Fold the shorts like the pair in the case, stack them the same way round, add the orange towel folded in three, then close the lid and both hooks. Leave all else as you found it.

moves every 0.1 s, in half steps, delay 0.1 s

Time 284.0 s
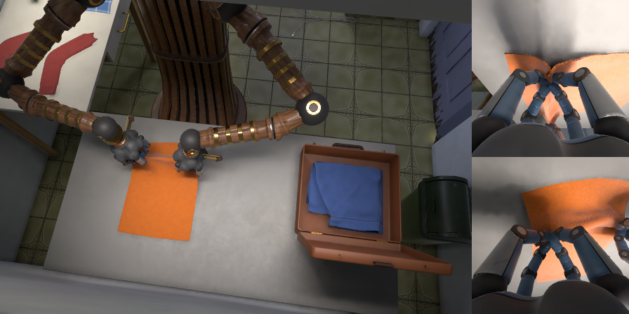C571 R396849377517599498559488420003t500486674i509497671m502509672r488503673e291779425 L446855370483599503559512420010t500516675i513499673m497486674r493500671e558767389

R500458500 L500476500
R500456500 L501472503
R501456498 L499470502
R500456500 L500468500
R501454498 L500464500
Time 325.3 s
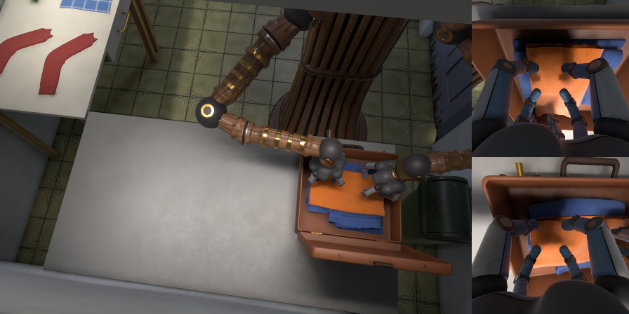C571 R583845358517598506560495420068t500456679i544500679m500544679r456500679e475779392 L628845345487599506560513421068t500543679i544500679m500456679r456500679e738764362

R508506501502500501500 L503506519506500501500
R508506501502500501500 L502504516506500501500
L502502510
hold
L499500502
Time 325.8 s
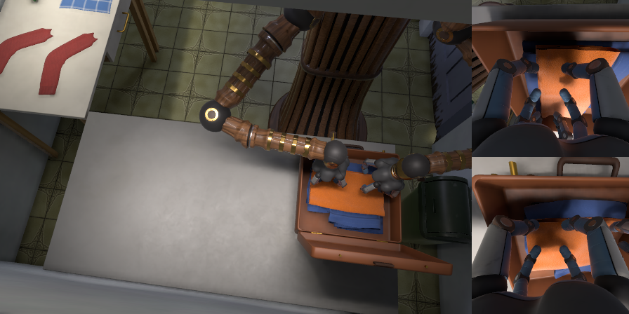C571 R586847358515599508560497420068t500456679i544500679m500544679r456500679e478780390 L629847349488599512559517421068t500543679i544500679m500456679r456500679e739766363

Le497496497
hold
hold
hold
hold
R499506502 L499506502
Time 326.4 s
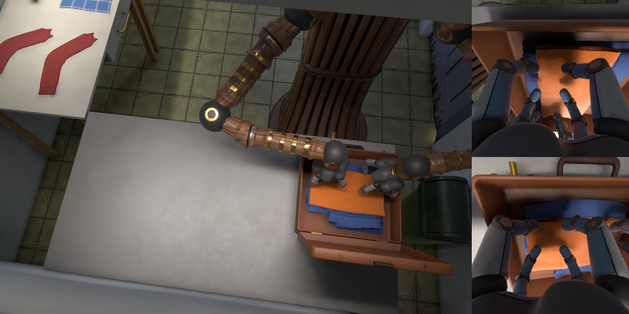C571 R585847358515599508560497420068t500456679i544500679m500544679r456500679e478780390 L629847349488599512559517421068t500543679i544500679m500456679r456500679e739765363

R499516502 L499514502
R499520502 L499518502
R499518502 L499516502
R499516502 L501516503
R499516502 L500516504
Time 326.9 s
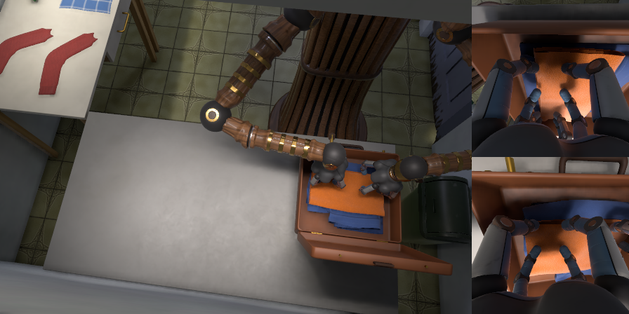C571 R585851358515599508560497420068t500456679i544500679m500544679r456500679e478782391 L629851349488599512559517421068t500543679i544500679m500456679r456500679e739767363

R499510502 L499510502
Rt500503500i497500500m500497500r502500500 Lt500498500i497500500m500503500r503500500
R500500504t500504499i494500498m500495499r505500499 L501498503t500497499i495500498m500506498r505500498
R498500506t500509497i488500496m500489496r511500496 L502500505t500491497i486500495m500515495r514500495
R498500506t500514494i480500492m500481492r520500492 L502500505t500484493i477500490m500524489r524500490
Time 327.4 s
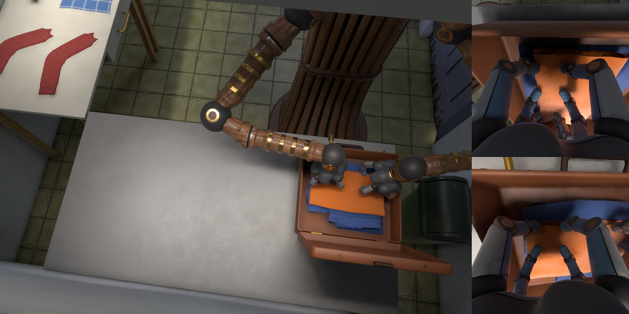C571 R585853358515599508560497420061t500459679i540500678m500540678r459500678e478783391 L630853349488599512559517421061t500541678i541500678m500460678r460500678e739769363

R498498506t500518492i476500489m500476489r525500489 L503500503t500480491i472500487m500528486r528500487
R498498506t500516493i477500489m500477490r523500489 L503500503t500484493i478500489m500522489r522500489
R498500506t500512495i484500492m500484493r516500492 L502498505t500490497i487500495m500512495r513500495
R498500506t500507499i492500498m500492498r508500498 L502498505t500494500i494500500m500506500r506500500
Rt500483509i521500513m500520512r479500513 L503500503t500497501i497500501m500502501r501499502
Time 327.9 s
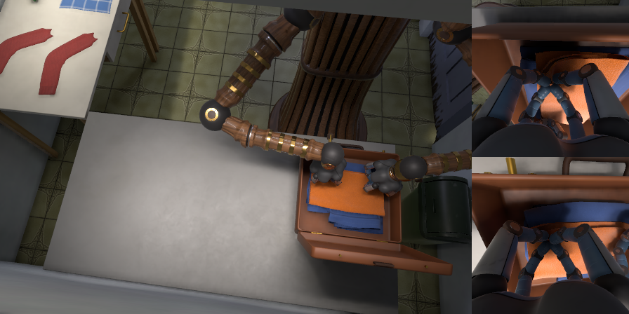C571 R585853359515599508560497420008t500484669i510499666m500512667r489499666e477783392 L630854350488599512559517421010t500518670i513500667m500489667r489501667e740769364

R498500504t500489507i512501509m500511508r488501509 Lt500499502i500500502m500500503r498499503
Rt500498502i502501503m500501503r498501503 Lt500502503i504500504m500496504r495499505
R499498502t500495503i510500504m500510504r490500504 Lt500505504i507500506m500493506r491499506
Li507500505m500493505r492499505
Lt500504503i507500504m500493504r493500504
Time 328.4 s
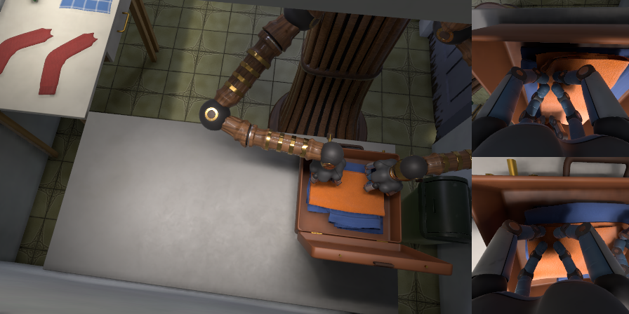C571 R584853359515599508560497420036t500471677i526500677m500526677r474500677e477783392 L631854350488599512559517421019t500522675i518500673m500483673r482500673e740769364

Lt500503502i505500503m500495503r495500503
Li504500502m500496502r496500502
Ri501500500 Lt500502501i503500502m500497502r497500502
Rr498500501
Li502500501m500498501r498500501
R499500502 Lt500501501
R499502502r498500500 L499500502
R499504502 L499502502i501500501r499500501
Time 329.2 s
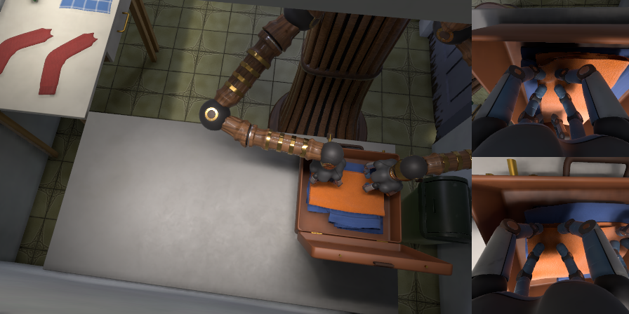C571 R584854359515599508560497420047t500467679i533500679m500533679r467500679e477783392 L631854350488599512559517421031t500526678i526500678m500475678r475500678e740769364

R499504502
Rr497500501
Rt500501500i499500500
R499502502t500506500i495500500m500495500r503500501 L501500503t500495498i492500496m500508497r508500496
R498502504 L503502503t500487493i480500489m500519490r520500489
R498502506t500506500i494500500m500495500r504500500 L503502503t500480489i471500482m500529482r529500482
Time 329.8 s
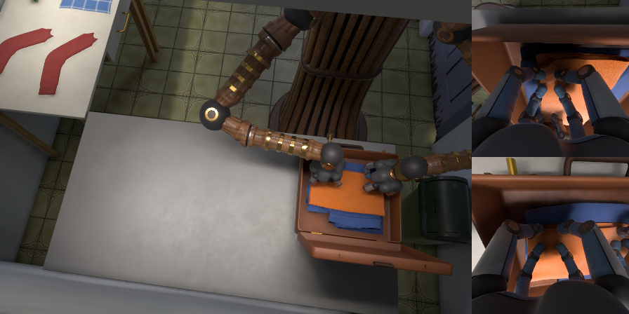C571 R584854359515599508560497420041t500470679i531500679m500531679r469500679e477784393 L631854350488599512559517421024t500523677i522499677m500479676r478500676e740769364

R498504506t500506500i494500500m500495500r506500500 L502502505t500483490i476501485m500524484r523500485
R498504506t500506500i494500500m500495500 L502502505m502519488r513500492
R498502506t500506500i494500500m500494500r505500500 L502502505m502518488r512499493
R498504506t500506499i494500499m500493499r506499499 L502502505t500487492i478501486
R498504506t500506499i494500499m500493499r506499499 L503502503
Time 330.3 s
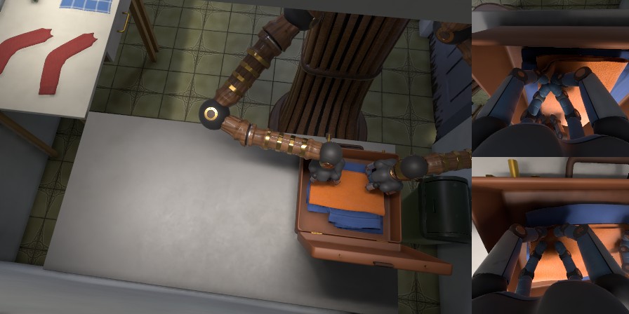C571 R584855360515599508560497420026t500479679i522500679m500525680r475501679e477784393 L632855351488599512559517421006t500515673i516499673m498489672r494503668e740769365

R498504506t500506500i494500500m500494500r506499500 L503502503m501518488
R498504506t500505500i495500500m500494500r505499500 L505502504r512498492
R497502507t500505500i494500500m500494500r506499500 L504502506
R499502508t500506499i494500499m500493499r506498499 Lm502519487
Rt500506499i493500499m500493499r507498499 L503500503t500487492
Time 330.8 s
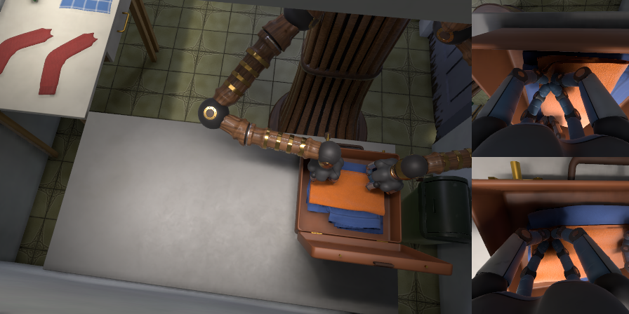C571 R583856361515599507560497420011t500487680i515500680m500517680r481502680e476784394 L632856351487599512559517421006t500515673i516499674m498489672r494502668e741770366

R500502504t500506499i493500499m500492499r503498499
Rt500501499i492500499m500496498
Rt500503498i494499498m499494497r505497498 Li477502485
Rt500513493i481500488m500480488r519497490
Rt500521487i470500478m500469479r532498480
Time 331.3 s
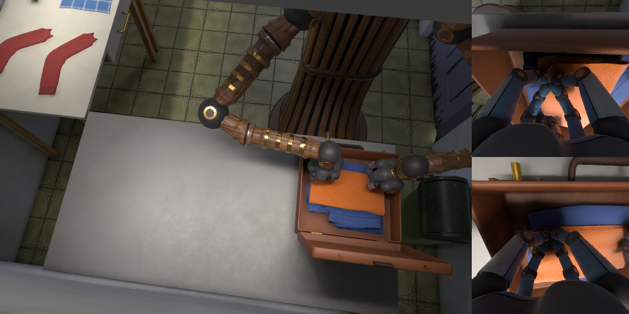C571 R583856361515599507560497420004t500490679i512500681m500514680r483502680e476784394 L633856351487599512559517421006t500515674i516498674m499489672r494502669e742770366

Rt500526483i463500471m500462472r537498474
Rr531498477
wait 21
Lt500487492
hold
hold
Li477502485r513498492
hold
hold
Lt500486492i476502485m501520487
hold
hold
R499492502r530498478 Lt500485491i475502484m502521486r514498491
R499484502497500501500t500517487i473500479m500472479r522498483
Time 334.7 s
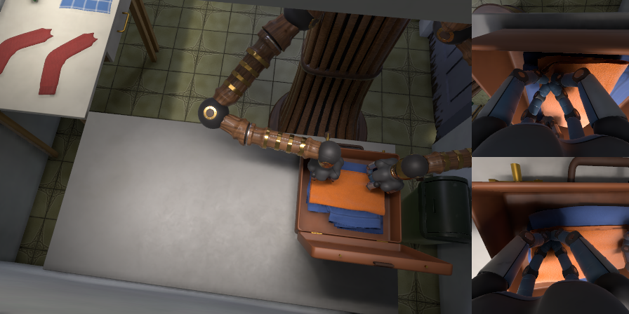C571 R583856361515599508560497420002t500491679i510500680m500512679r490502677e476784394 L633856352488599512559517421005t500514675i515498674m498490673r494502669e742770366

R499480502t500496496i502500496m500497492r499498495 Lm502521485r515498490
R501480503497500501500t500476500i521500501m500521500r478498502 Li474502483m502522485
R501482503t500470503i526500501m500528501r476498503 Lt500484490
R499486502497500501500t500477502i527500502m500527504r473499505 L499498502
R499488502t500490500i515500500m500513501r486500502
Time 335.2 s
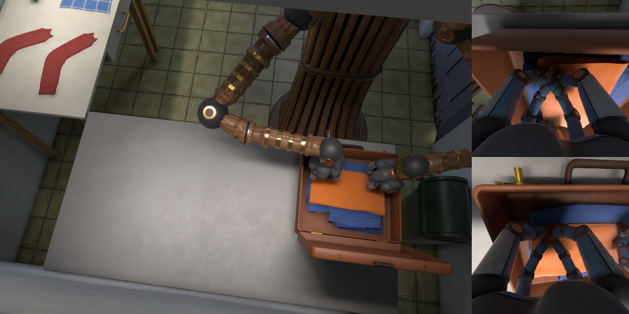C571 R583851361515599506560496420047t500465680i530500679m500532678r470500678e475782394 L633856351488599512559517421005t500514675i515498675m498490674r494502670e742770366

R501490503496500500500i506500500 L499498502r516498489
R501494503 L499496502497500501500
R501496503496500500500 L499494502
R501494503496500500500 L499492502497500503500
R501494503496500500500 L499492502497500503500
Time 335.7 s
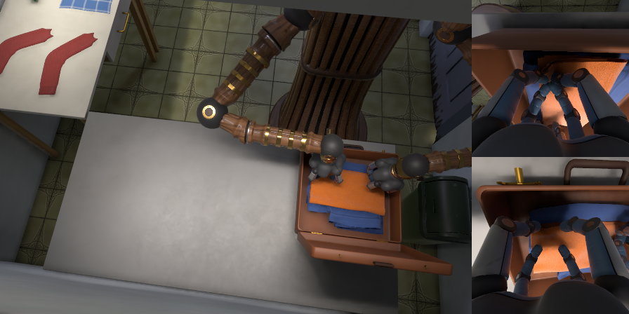C571 R583849361514599503560494420060t500460679i540500679m500540679r460500679e475782393 L633855351487599511559516421005t500514675i515498675m498490674r494502670e742769366

R502494501496500500500 L499490502496500500500
R502496501496500500500 L499488502496500500500
R501496503496502500500 L500486500497500503500m502522484
R501496503496502500500 L500484500497498503500
R504496502496500500500 L499484502
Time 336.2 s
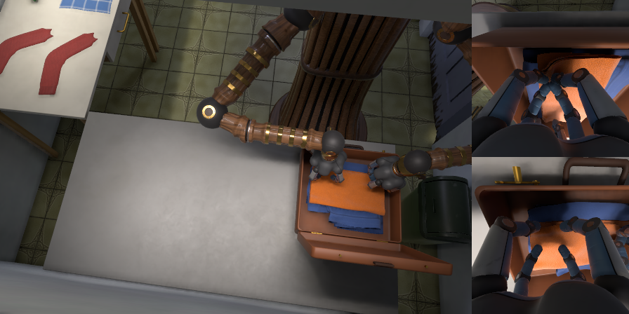C571 R584848361514599498559490420060t500460679i540500679m500540679r460500679e475782394 L633852351485599507559515421005t500514675i515498675m498490674r494502670e744768368

R504498502496500500500 L499484502497500501500
R504498502496500500500 L498482499495500502500
R502498501496500500500 L498480499
R501498503496500500500 L497480501497500501500
R503498503 L499480502497500501500
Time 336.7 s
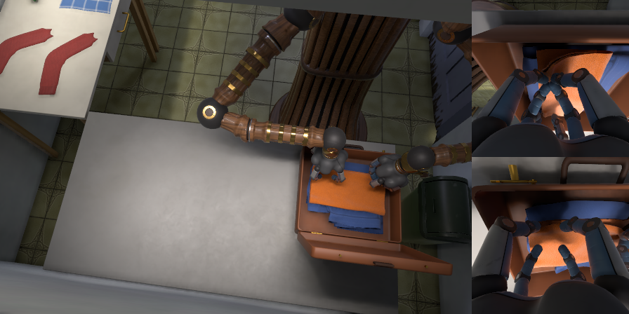C571 R585848361513599495560488421060t500460679i540500679m500540679r460500679e475782393 L632847350484599504559513421005t500514675i515498675m498490674r494502670e745767368

R501498503497500501500e502494494
Re502492494 L500496500
hold
L499498502
hold
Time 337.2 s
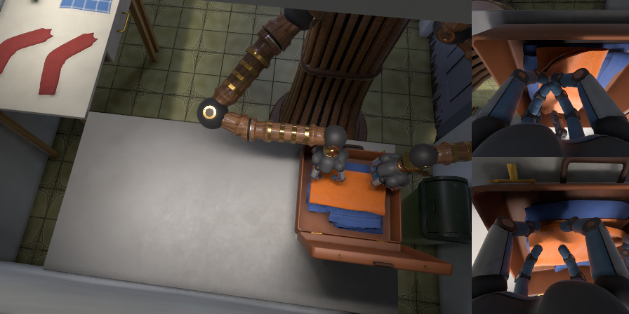C571 R585847361513599493560486421060t500460679i540500679m500540679r460500679e475781392 L632845350483599503559512420005t500514675i515498675m498490674r494502670e746765368

hold
hold
R500500504
hold
R499500502
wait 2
R500500500
R499502497503500499500
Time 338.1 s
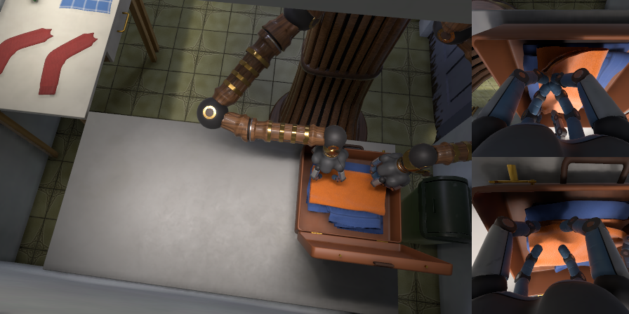C571 R585848361513599493560486421060t500460679i540500679m500540679r460500679e475781393 L632845350483599503559512420005t500514675i515498675m498490674r494502670e746765368

R498504495503500497500
R497506492503500497500
R496506494502500496500
R498506495502500496500
R499508497503500497500
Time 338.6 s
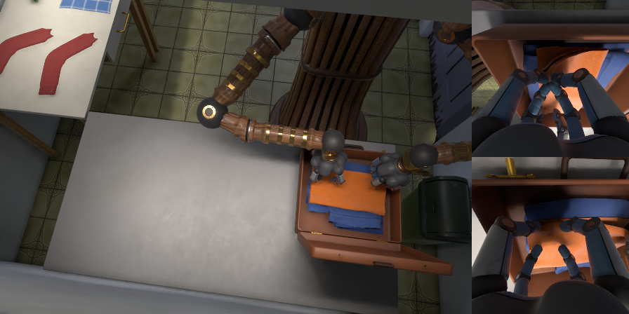C571 R585849359515599495559487421060t500460679i540500679m500540679r460500679e475782394 L632845350483599503559512420005t500514675i515498675m498490674r494502670e746765368

R499508497503500497500
R498506499
R499506502501500498500
R499508502
R500508500
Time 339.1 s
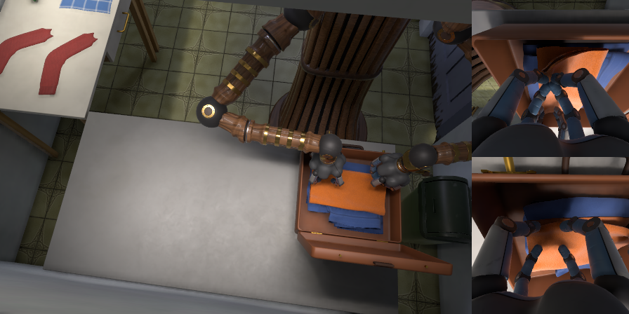C571 R585852358517598498559488420060t500460679i540500679m500540679r460500679e474784396 L632845350483599503559512420005t500514675i515498675m498490674r494502670e746765368

R500508500
R499508502
R499510502
R499510502
R499510502
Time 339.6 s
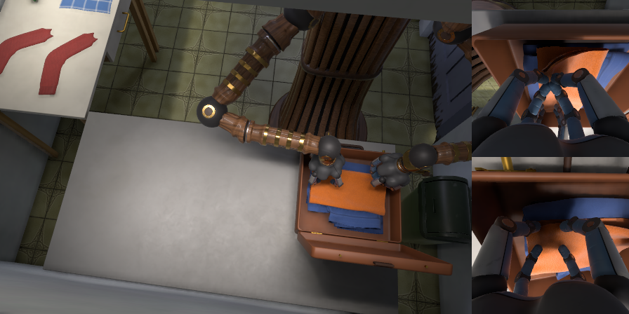C571 R585854358518598498559488420060t500460679i540500679m500540679r460500679e475785396 L632845350483599503559512420005t500514675i515498675m498490674r494502670e746765368

R499510502
R499508502
R499496502t500501500
Rr499499500
hold
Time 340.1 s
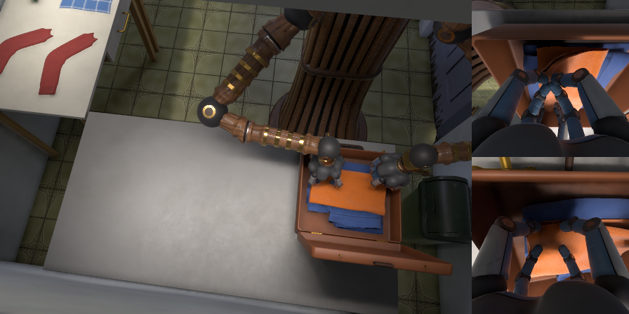C571 R584855358517598498559488420060t500461679i540500679m500540679r461501679e475785396 L632845350483599503559512420005t500514675i515498675m498490674r494502670e746765368

Rt500499500
hold
Rr499499501
Rt500500501
R499502502
hold
R499504502
hold
Rt500499500r498499501
Rt500505500i495500500m500496500r504500500
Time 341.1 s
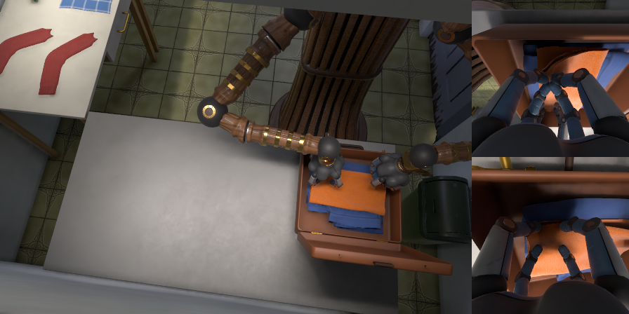C571 R584855358517598498559488420059t500461679i540500679m500540679r461500679e475786396 L632845350483599503559512420005t500514675i515498675m498490674r494502670e746765368

R498502504t500506500r505500500
R498504506t500506500i495500500m500496500r505500500
Rt500506500i494500500m500495500r505499500
R499504506t500506500i494500500r506499500
R499504506t500506500i494500500m500495500r506499500
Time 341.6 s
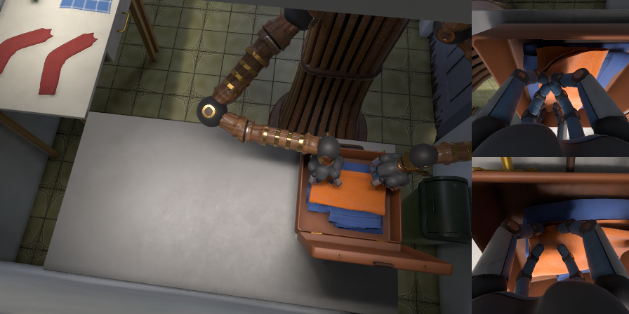C571 R584856359517598498559488420047t500468679i533500679m500535679r465501679e474786397 L632845350483599503559512420005t500514675i515498675m498490674r494502670e746765368

R499504506t500507499i494500499m500495500r507498499
R498506506t500507499i493500499m500494500r507498499
Rt500506499i494500499m500494499r502498499
R499506506t500505500i494500500m500493499
R499506508t500505500i494500500m500493499
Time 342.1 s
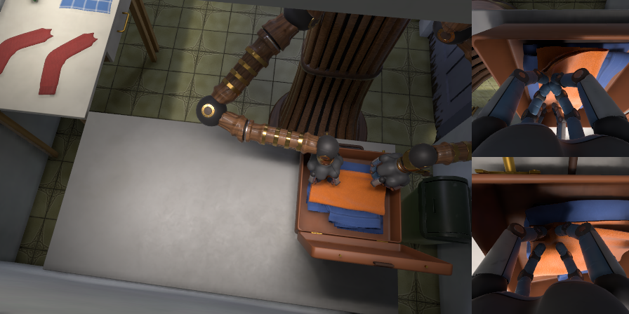C571 R583856359517598497559487420032t500478679i525500679m500529679r468503679e474786398 L632845350483599503559512420005t500514675i515498675m498490674r494502670e746765368

Rt500505500i494500500
R499504506t500506500i493499499m500494500
Rt500506500i492499499m500494500
Rt500507499i491499498m500493499
Rt500507499i491499498m500492499
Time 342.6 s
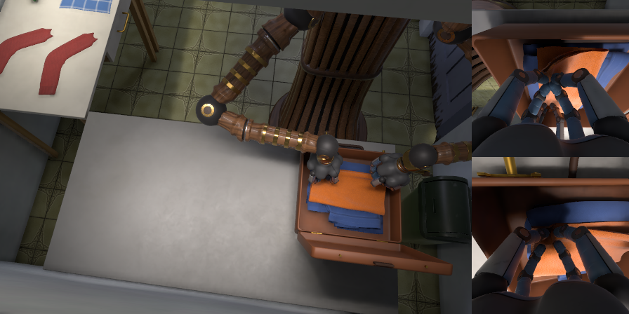C571 R583856360517598497559487420020t500484680i521501681m500524680r468504679e474786398 L632845350483599503559512420005t500514675i515498675m498490674r494502670e746765368

Rt500502499i495498498m500492499
Rm500492499
Rt500510495i485498492m500487493r511496496
Rt500520489i472499483m500475484r523496489
Rt500527483i462499474m500466475r534496481
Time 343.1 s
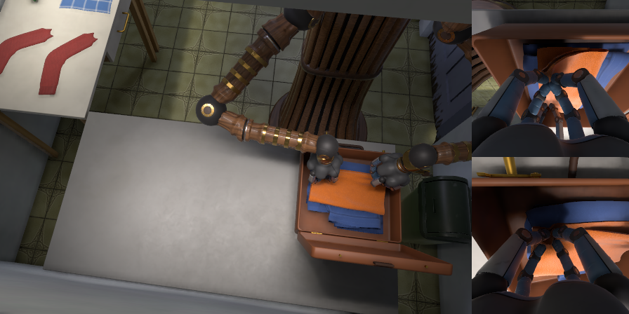C571 R583856360518598497559487420009t500488679i516502680m499517679r473503677e474786398 L632845350483599503559512420005t500514675i515498675m498490674r494502670e746765368

Ri463498474m501467476r530497482
Rm501469478r524497485
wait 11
R498500504
R498496504
R499490502
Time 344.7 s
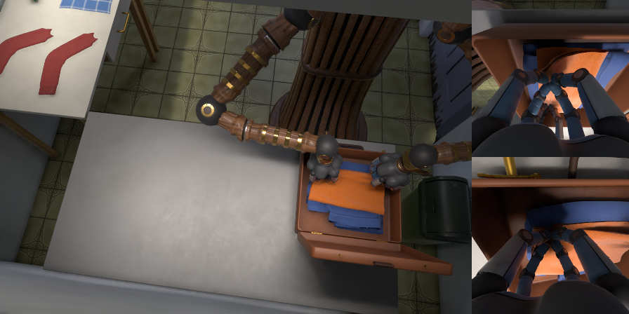C571 R583856360518598498559487420005t500489679i515503679m499514677r481503674e473786398 L632845350483599503559512420005t500514675i515498675m498490674r494502670e746765368

R499486502
R500482500
R500480500
R501478498
R502478496
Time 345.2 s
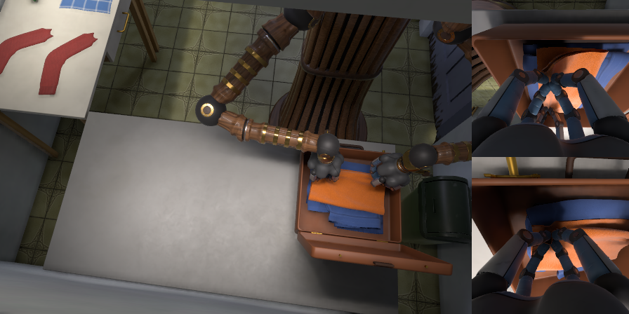C571 R583852360518598498559488420005t500489679i515503679m499514677r481503674e473785397 L632845350483599503559512420005t500514675i515498675m498490674r494502670e746765368

R500478496
R500480496
R502484496
R501490498
R498494499499500502500
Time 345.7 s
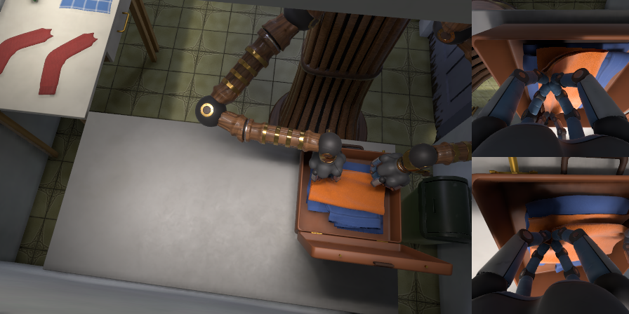C571 R584847358518598498559488420005t500489679i515503679m499514677r481503674e474782395 L632845350483599503559512420005t500514675i515498675m498490674r494502670e746765368

hold
R499498502500500500500
hold
L499498502
R500494500 L499494502
R500488500 L500490500
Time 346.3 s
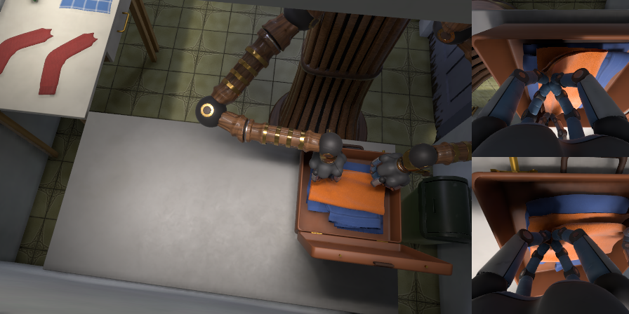C571 R584846358517599498559488420005t500489679i515503679m499514677r481503674e474782395 L632845350483599503559512420005t500514675i515498675m498490674r494502670e746765368

R499482497 L499486497
R497478497 L500482496
R498476495e499482491 L499480493
R497474492e500480489 L498478490
R497472488e499484491 L498476488
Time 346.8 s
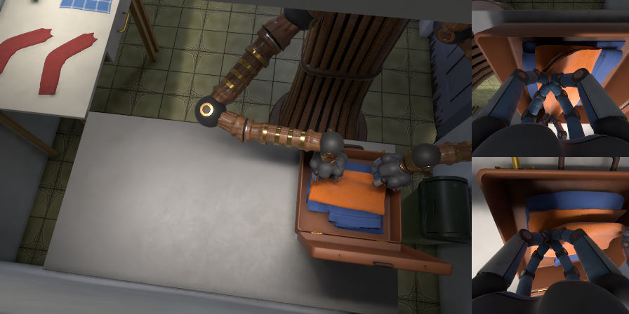C571 R583840356517599498559488420005t500489679i515503679m499514677r481503674e474778393 L632840348483599503559512420005t500514675i515498675m498490674r494502670e745762367

R497470486e499484491 L497472486
R496468483e500482489 L497470481
R496466479e504480486 L497468477
R496464474e504480486 L497466471
R494462467e504478486 L495462465
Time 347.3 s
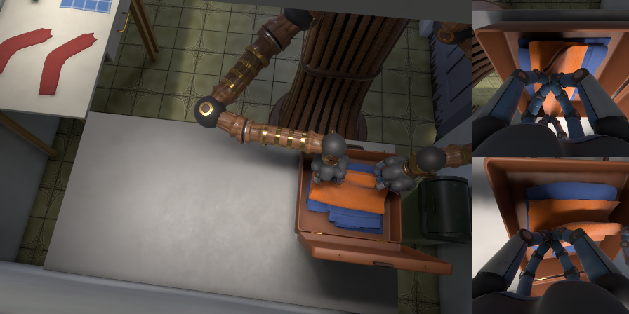C571 R583833351517599498559488420005t500489679i515503679m499514677r481503674e474774390 L631833343483599503559512420005t500514675i515498675m498490674r494502670e744759365

R493466465e506480485 L494464463
R493468465e506480485 L493468460
R493472465e506482487 L495472461
R493476465e508482486 L494476463
R495480465e507488488 L494480463497500501500
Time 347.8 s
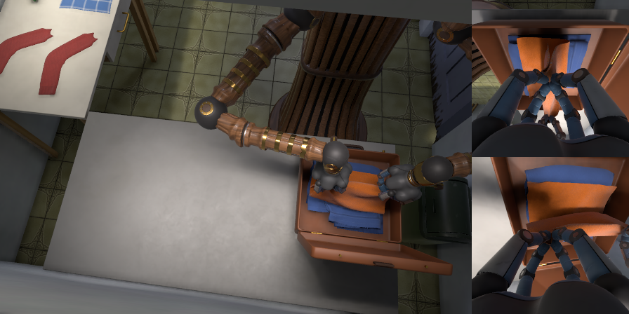C571 R581824339517599498559488420005t500489679i515503679m499514677r481503674e476767386 L630824331483599503559513420005t500514675i515498675m498490674r494502670e741752361

R494482467e507488488 L495482465
R496484470e507490490 L496484468
R495486472498500499500e508492491 L496486468
R496488474e508492491 L495488472
R496492479 L495492476
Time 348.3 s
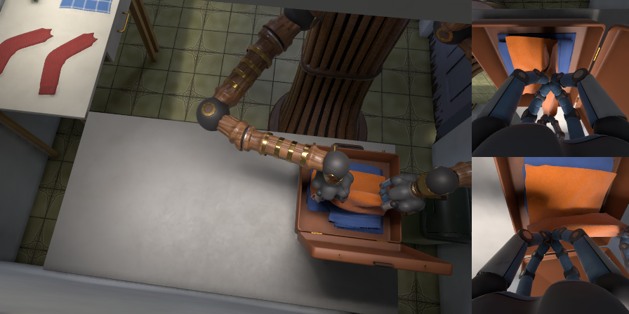C571 R580820330517598498559488420005t500489679i515503679m499514677r481503674e478764383 L628820321483598502559512420005t500514675i515498675m498490674r494502670e737750358

R496494483 L497494481
R497494486 L497494486
hold
hold
L499498502
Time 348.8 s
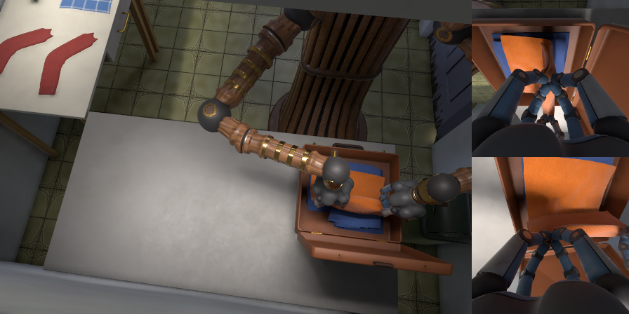C571 R579819327517598498559488420005t500489679i515503679m499514677r481503674e478763382 L628819317483598502559512420005t500514675i515498675m498490674r494502670e736750357

R499498502
hold
hold
hold
hold
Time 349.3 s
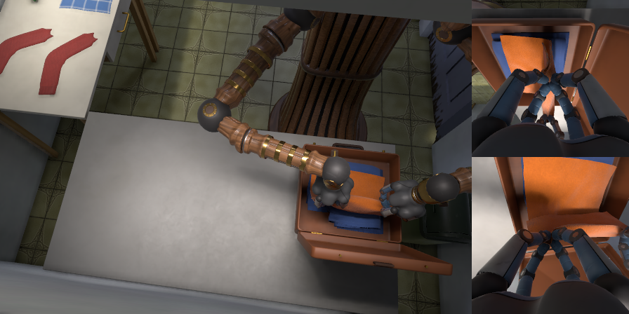C571 R579819327517598498559488420005t500489679i515503679m499514677r481503674e478763382 L628819317483598502559512420005t500514675i515498675m498490674r494502670e736750357

hold
hold
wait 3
R498502504 L501502503
R498508504 L501506503
R498512504 L500510504
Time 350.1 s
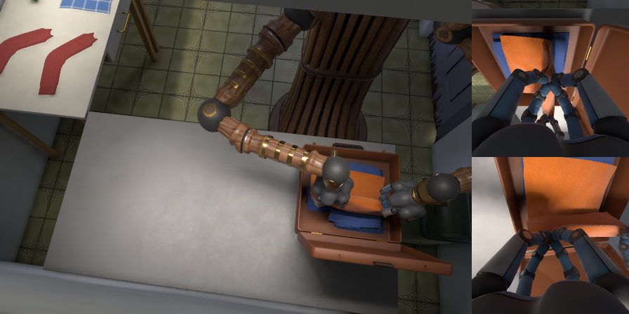C571 R579820327517598498559488420005t500489679i515503679m499514677r481503674e478764383 L628820317483598502559512420005t500514675i515498675m498490674r494502670e736750357

R498512504 L500512504
R500514504 L502514505
R500516504 L501514507
R499516506 L501514509
R501516509 L501516509
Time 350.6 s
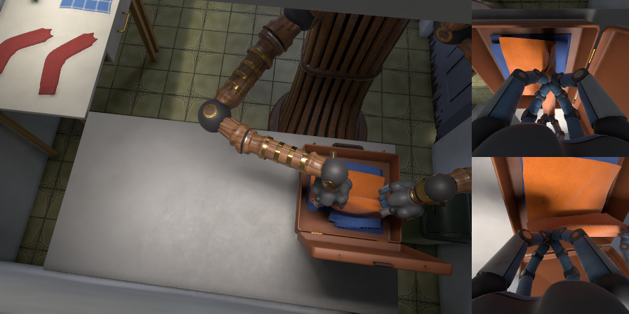C571 R579825328517598498559488420005t500489679i515503679m499514677r481503674e478766383 L628824319483598502559512420005t500514675i515498675m498490674r494502670e736753358

R501518513 L502516512e498502499
R500518515497500501500 L504518517498498499500e505506504
R500518520496502500500 L503518523496498498500e509514508
R502518527496502500500 L503516529496500500500e508510508
R503516529496500500500e493508510 L504516532496500500500e511512509
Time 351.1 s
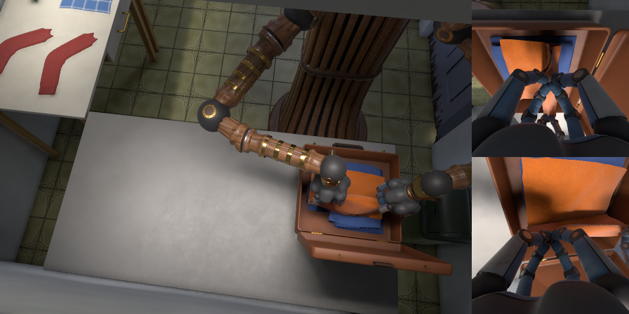C571 R580830332517598495559486420005t500489679i515503679m499514677r481503674e477770386 L629829323483598500560511420005t500514675i515498675m498490674r494502670e739755360

R504516532496500500500 L505518535496500500500e512514512
R503514534495500502500 L504518537496500500500
R504514537 L506518537496500500500
R503516538497500501500 L505520539496500500500
R503520538 L504520541
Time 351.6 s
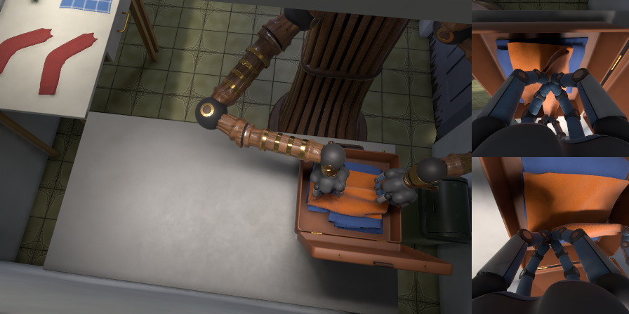C571 R581834340516598492559484421005t500489679i515503679m499514677r481503674e475772389 L630834331482598496560508420005t500514675i515498675m498490674r494502670e742758363

R505522539498500499500 L504522541498500499500
R504522537497500501500 L505524539
R502524536497500501500e495512511 L506524537497500501500
R504524537 L505524535
R506524533 L505524535
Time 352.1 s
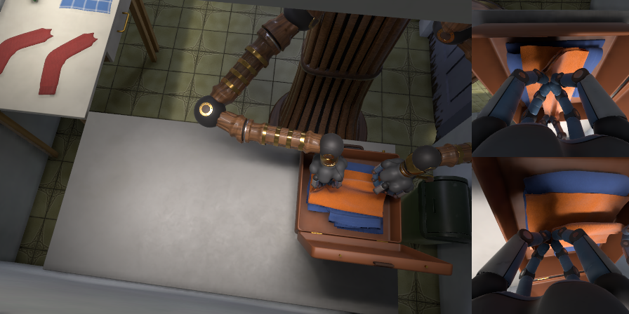C571 R582841349516598489559482421005t500489679i515503679m499514677r481503674e473777393 L632841342482598494560506420005t500514675i515498675m498490674r494502670e745763367

R503526529 L504524532
R502526527 L503524528
R503522523 L503524523
R500520520 L502522520
R500516515 L502516516e499506502
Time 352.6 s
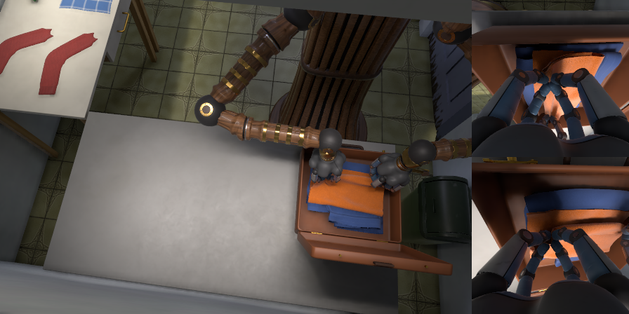C571 R583848357516598489559482421005t500489679i515503679m499514677r481503674e473783396 L633848349482598494560506420005t500514675i515498675m498490674r494502670e747769371

R502514512 L501512513e498502499
R501512509 L502510512
R499508506 L501508509
R499506506 L501506507
L500504504
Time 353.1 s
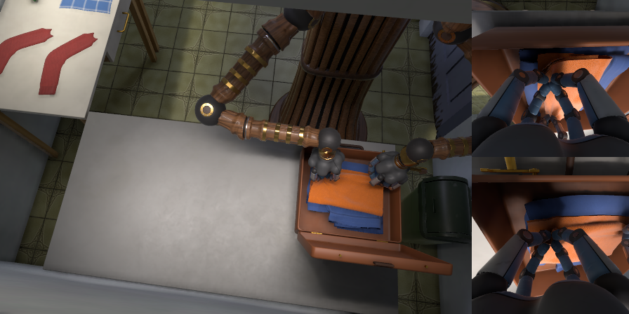C571 R583851359516598490559482421005t500489679i515503679m499514677r481503674e473784397 L633851351482598494560506420005t500514675i515498675m498490674r494502670e748770372

hold
hold
hold
R499502502 L501502503
R499504502i465497475m501471479r520497487 L501504503t500486491i476502485m502519486r513498491
Rt500517489i474497482m501479486r516497492 Lt500490494i482502490m502514491r508498496
